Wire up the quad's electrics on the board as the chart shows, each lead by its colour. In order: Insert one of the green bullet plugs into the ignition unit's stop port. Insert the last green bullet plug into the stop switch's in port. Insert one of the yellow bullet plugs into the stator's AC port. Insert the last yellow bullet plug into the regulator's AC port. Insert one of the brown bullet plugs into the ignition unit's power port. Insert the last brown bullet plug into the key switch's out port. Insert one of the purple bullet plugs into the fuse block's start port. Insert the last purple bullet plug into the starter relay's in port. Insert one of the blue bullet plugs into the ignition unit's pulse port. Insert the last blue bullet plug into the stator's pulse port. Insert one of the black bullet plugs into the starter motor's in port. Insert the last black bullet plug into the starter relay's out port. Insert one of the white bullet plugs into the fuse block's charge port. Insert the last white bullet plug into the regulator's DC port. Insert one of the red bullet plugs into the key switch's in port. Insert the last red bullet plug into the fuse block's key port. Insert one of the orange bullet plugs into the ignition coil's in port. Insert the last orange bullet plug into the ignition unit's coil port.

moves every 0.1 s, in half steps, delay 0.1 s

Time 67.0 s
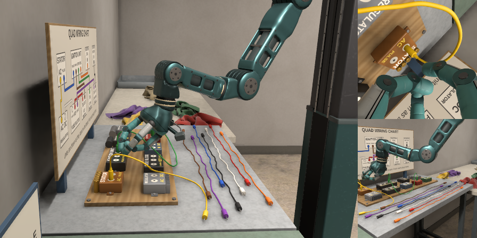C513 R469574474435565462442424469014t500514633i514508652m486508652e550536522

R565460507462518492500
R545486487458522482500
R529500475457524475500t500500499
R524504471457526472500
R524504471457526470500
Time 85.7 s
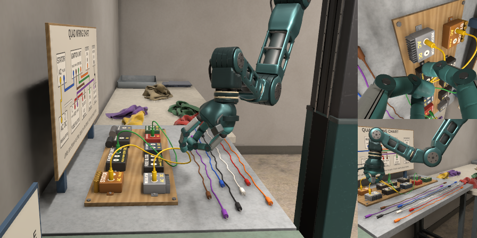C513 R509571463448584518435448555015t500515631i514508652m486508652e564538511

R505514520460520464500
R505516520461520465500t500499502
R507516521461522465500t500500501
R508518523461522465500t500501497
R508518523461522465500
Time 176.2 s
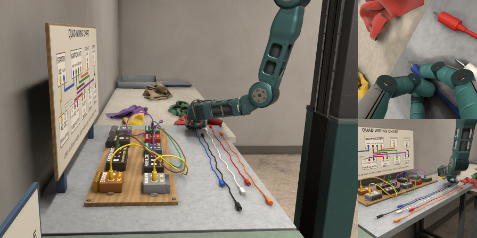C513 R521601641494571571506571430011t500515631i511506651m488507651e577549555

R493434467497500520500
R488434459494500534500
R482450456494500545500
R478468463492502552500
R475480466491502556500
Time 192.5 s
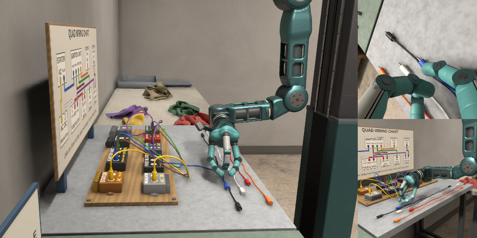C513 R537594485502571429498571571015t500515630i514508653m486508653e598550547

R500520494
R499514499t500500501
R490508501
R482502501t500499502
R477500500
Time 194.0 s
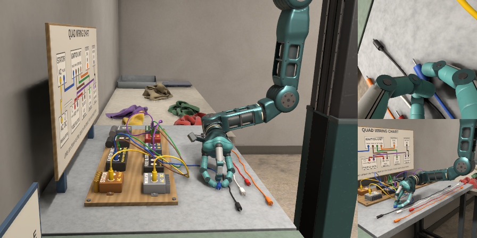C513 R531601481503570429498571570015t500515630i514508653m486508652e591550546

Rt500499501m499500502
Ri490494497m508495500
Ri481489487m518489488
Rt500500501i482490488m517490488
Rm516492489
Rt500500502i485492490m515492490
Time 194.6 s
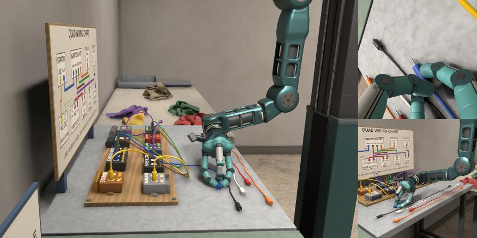C513 R531601481503570429498571570010t500514631i511506651m488507652e591550546

Rm516492491
Rm516492491
Rt500500498m516492491
Rt500501497i486492491m516492491
hold
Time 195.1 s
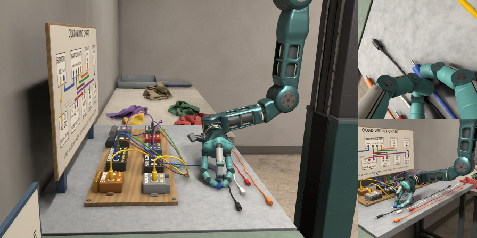C513 R531601481503571429498571571011t500514633i511506651m488507652e591550546

hold
R500476506501500501500
R496448513500500506500
R477418514500502517500
R456406509498502530500
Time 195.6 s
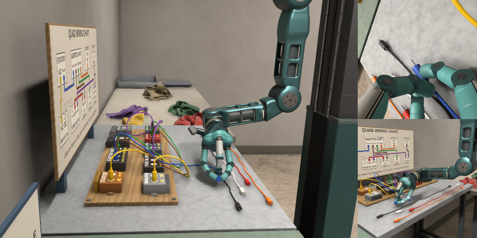C513 R531594483500571429496571571011t500515630i511506651m488507652e593550546

R436410495498502544500
R421422482501502552500
R418434473505500557500
R421442471509498558500
R433454474513498557500
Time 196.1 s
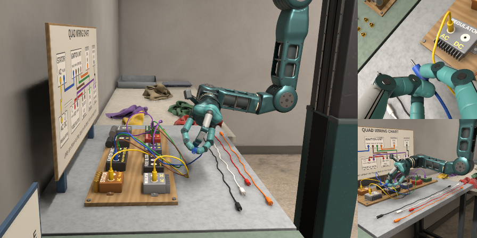C513 R514575481473567430471563572011t500515630i511506651m488507652e589550545

R441464476519496554500
R454478481525494551500
R461488482530492549500
R466494488535492544500
R469494491536490543500
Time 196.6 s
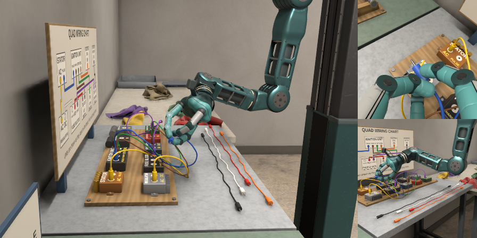C513 R498566475444559442443523579011t500515630i511506651m488507652e582550543

R470496492538486539500
R470496495540484536500
R466494497542482535500
R465494498543480533500
R463496499543478530500
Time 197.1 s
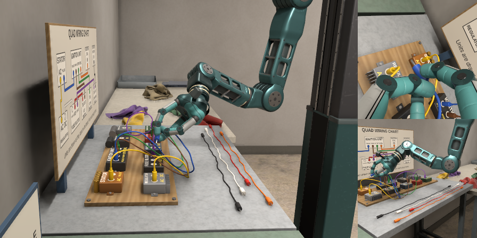C513 R490565474432556453433479571011t500515630i511506651m488507652e575549539

R460494502543478530500
R458494502543476528500
R456494504545476526500
R455494505546474525500
R455494505546474525500
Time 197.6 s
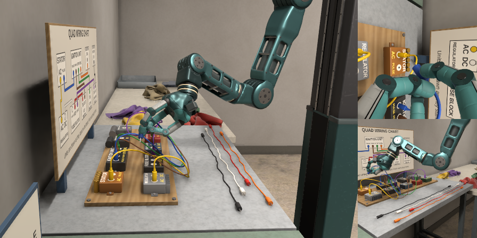C513 R478564474426554460433435536011t500515630i511506651m488507652e565545533

R455494508546474522500
R455494508546474519500
R455496508548474518500
R456500509548474518500
R457520511548474512500
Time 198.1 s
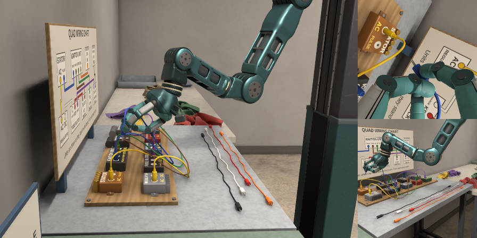C513 R466563476425556465444418489011t500515631i511506651m488507652e554539526

R460544508547476505500
R470570504535484496500
R483584500521494490500
R494578500511500489500
R499560499507502490500
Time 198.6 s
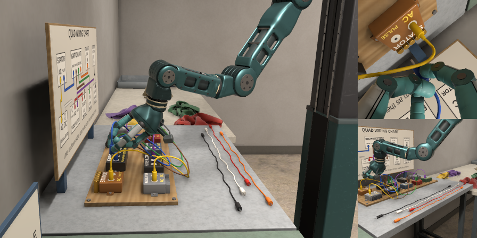C513 R458576478429565472449426457011t500515630i511506651m488507652e547533520

R500532500503502494500
hold
hold
hold
hold
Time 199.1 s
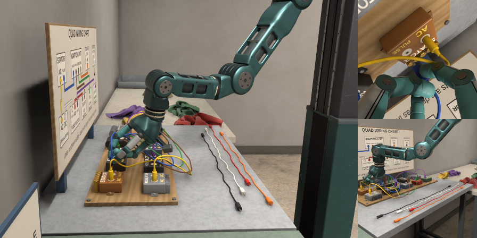C513 R458584478432569474445429455011t500515630i511506651m488507652e545531518

R499508499
R500514497499500501500
R500514497
R499512499
R500510500
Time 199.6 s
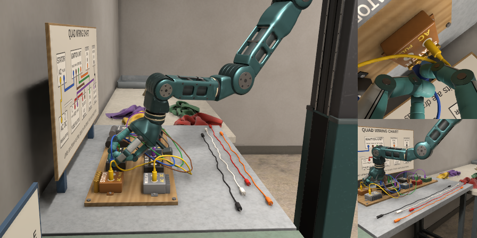C513 R458586477432568474446429456011t500515631i511506651m488507652e545532519

R500510500
R500512500
R497512500
R497512500
R500514500
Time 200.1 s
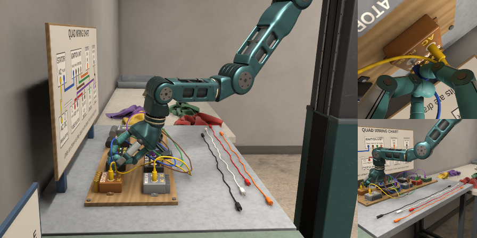C513 R458588477432568474446428456011t500515630i511506651m488507652e545531518

hold
hold
hold
hold
R500506500t500499501i504502499m497502499
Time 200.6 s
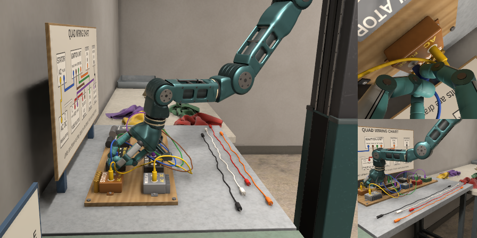C513 R458589477431568473446428456011t500515630i511506651m488507652e545531518

Ri510506499m493504499
Rt500499501i510506498m491505499
Rt500500502i508505500m492505501
Rt500500502i500500502m499500501
Rt500500501i497498503m504498501
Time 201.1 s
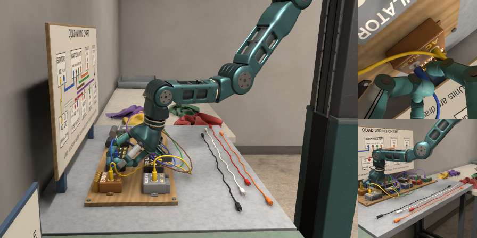C513 R458590477432568474446429456025t500515632i520512649m479512651e545531518

Rt500500496i496498502
Rt500498498m504498501
Rt500500496i498499500m502499500
Rt500501498i499499501
Rt500501499
hold
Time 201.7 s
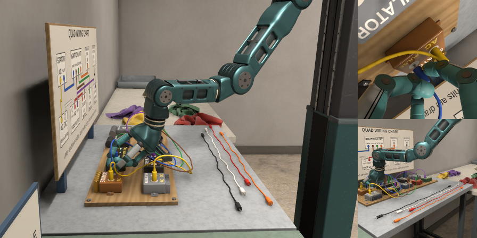C513 R458590477432568474446429456017t500514629i516509652m484509652e545531518

R500498500t500500501
R497490500494500497500
R497480500489500494500t500500501
R496476499486500494500t500500501
R494478497486500494500t500500501
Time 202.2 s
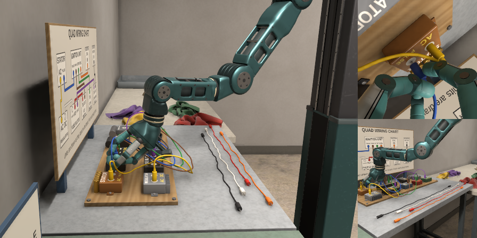C513 R458588477434569470444428459016t500515630i514508652m484509652e544531519

R493484498486500494500t500500501
R494490500489500494500t500500502
R497496500493500496500
Rt500499502
Rt500499502
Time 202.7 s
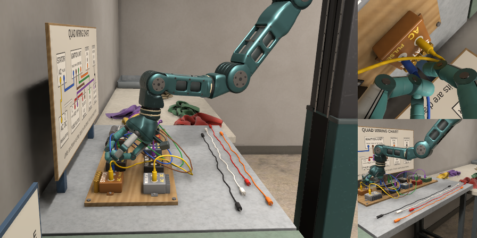C513 R457585477437568464441427466016t500515632i515509652m485509652e542531521

Rt500499501
R501500501t500501498i491495499m510494499
Rt500501497i483490492m517490492
hold
R500500500i487493491m520489486
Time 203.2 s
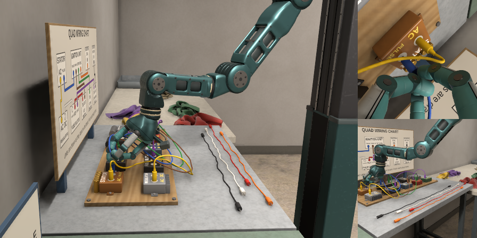C513 R457585477436568464441427466006t500514631i507504651m491505651e542531521

Ri482489486m519489486
Ri481489485
Rm519489486
Ri481489486
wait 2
R500504500
R497508500
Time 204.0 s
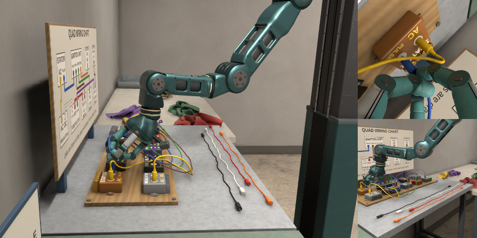C513 R457585477437568464441427466005t500515630i507504650m491505650e542531521

R497516500
R500522500
R501528501
R501532501
R503536503
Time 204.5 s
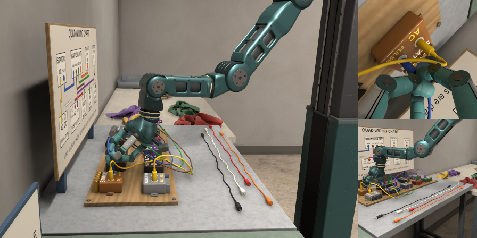C513 R456587476436567463442426466005t500515630i507504650m492505650e541530521

R503536503
hold
R504530504
R504514504
R504498504
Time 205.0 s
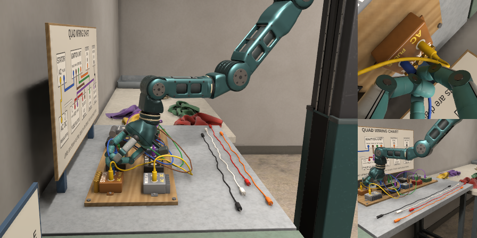C513 R456587476435566463442425467005t500515630i507504649m492505649e541530521

R503496503
hold
hold
Rt500500501i498499498m502499497
Ri511506500m490506499
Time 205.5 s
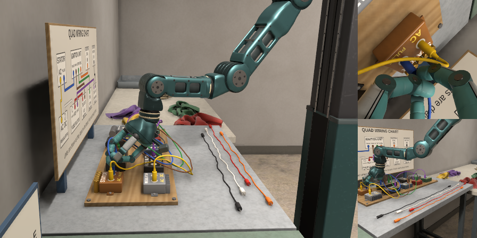C513 R456587476437568464441427466005t500515630i507504649m491505650e542530521

Rt500499502i510506499
Ri510506499m490506498
Rt500498503i504502502m497502502
Rt500498503i500500503m502499503
Rt500499502i497498503m505497503
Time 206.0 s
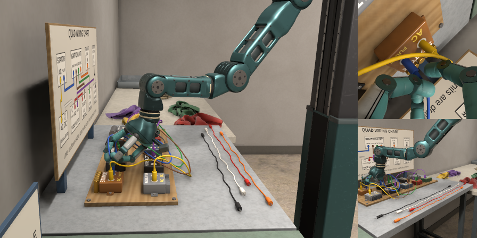C513 R457587477437568464441427466020t500515631i517510649m482510649e542530521

Rt500500499i498499502m504498502
Rt500500498
Ri500500501
hold
hold
R514484509
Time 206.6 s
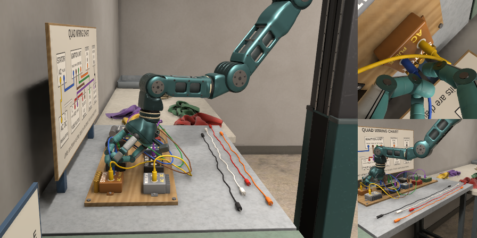C513 R457587477437568464441427466015t500515630i514508652m486508652e542530521

R531466517499500501500
R552444530496500504500t500500501
R567430538493502507500
R565440532489504505500
R535468516t500499501
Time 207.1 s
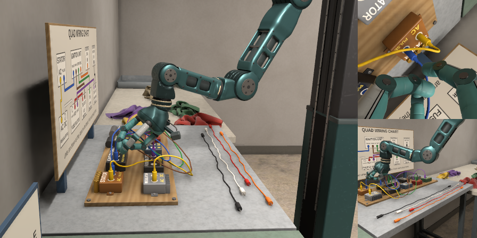C513 R466576482435566462442425468014t500515631i514508652m487508652e552538527

R508492503
Rt500499502
hold
Rt500500502
Rt500500501
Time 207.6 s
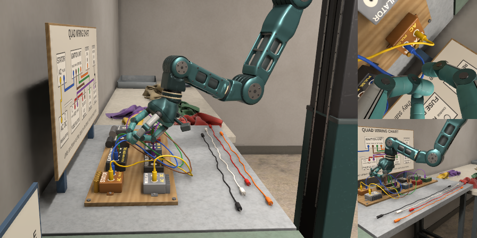C513 R470573484434564461443423471014t500514633i514508652m487508652e556541529

R506496503t500501497
R517488506494502500500
R527480507489504500500
R532476510487504501500t500500499
R535478508484506498500
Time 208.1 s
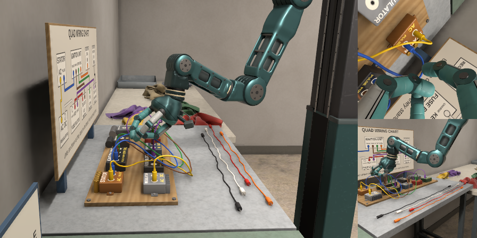C513 R474570485433562459442422475014t500515631i514508652m487508652e558542530

R538486496472512488500
R541496485462518478500
R540504478458520474500
R537506475458520471500t500500501
R534502475461522468500
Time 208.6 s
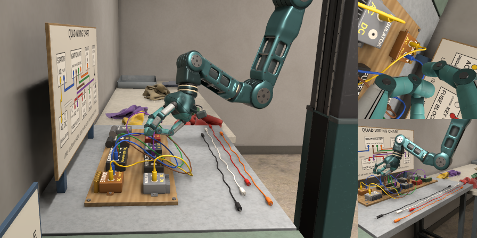C513 R484567483435559452432427503014t500515630i514508652m486508652e565546535

R537500475462522467500t500500501
R540498475462520467500t500500501
R541498477464520465500t500499501
R541498477467522463500t500499502
R543502478470522460500t500499502
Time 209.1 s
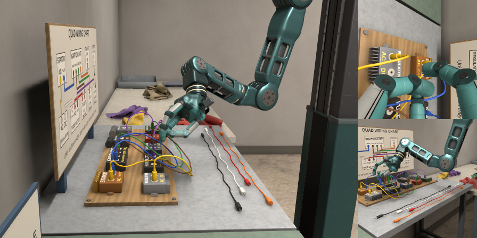C513 R494567476442559444418457538014t500515632i514508652m486508652e571548538

R544508479474520459500t500500501
R546514481477520456500t500501497
R548518481478520454500
R550522485481520454500
R550526485482520453500t500500499
